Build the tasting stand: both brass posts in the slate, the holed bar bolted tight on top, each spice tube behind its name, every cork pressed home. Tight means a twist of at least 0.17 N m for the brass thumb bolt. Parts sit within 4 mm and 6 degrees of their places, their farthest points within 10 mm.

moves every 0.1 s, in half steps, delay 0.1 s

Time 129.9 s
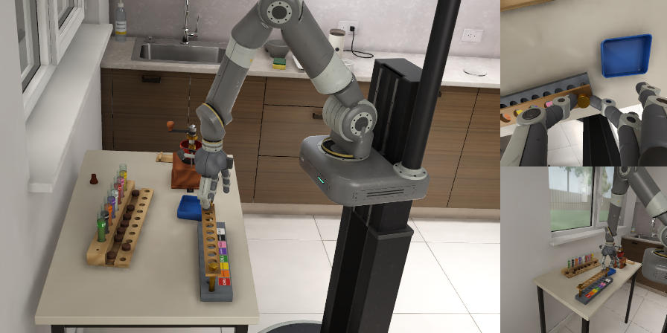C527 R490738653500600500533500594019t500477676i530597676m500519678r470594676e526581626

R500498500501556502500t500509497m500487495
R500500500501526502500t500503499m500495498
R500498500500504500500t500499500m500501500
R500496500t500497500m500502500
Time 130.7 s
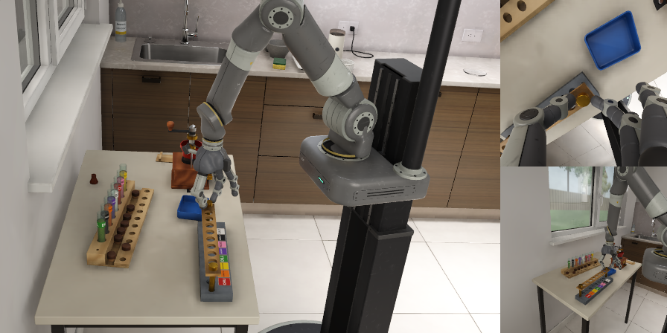C527 R490737653500600500553500585027t500473676i530597676m500524679r470595676e526582621

R500498500500406500500i500516490r500520489
R500500500500398500500i500512491r500519487
R500500500500396500500i500506495r500513490
R500500500500396500500r500508493
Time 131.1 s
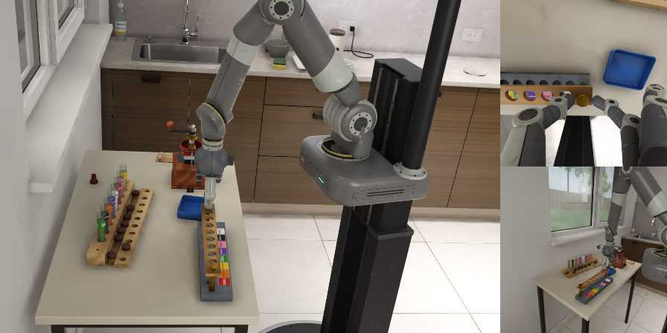C527 R490737653500600500484500599030t500472676i530611668m500525679r470618663e527579629

R500500500500398500500r500505496
R500498500500398500500i500507494
R500500500500398500500
R501500502500398500500
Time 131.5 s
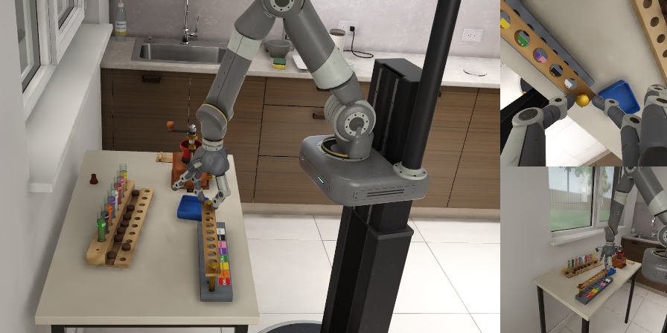C527 R490737653499600500418499557030t500472676i530613667m500525679r470625657e528577638

R501500502500398500500i500514488
R500500500502398499500
R500500500502398499500i500511491
R500500500499398498500i500504496
